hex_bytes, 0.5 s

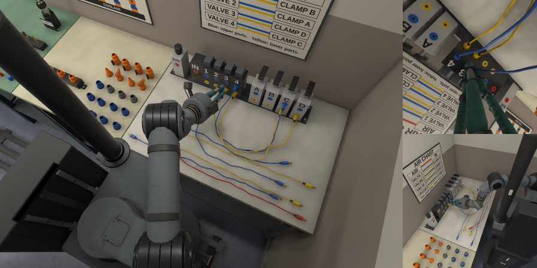R 34 880 592, 51 44 74, -25 90 -36, 15. Base. Camera 979, -4 91 41, 100 5 0

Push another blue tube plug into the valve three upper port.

8177D385A8806B1753FFF800800800
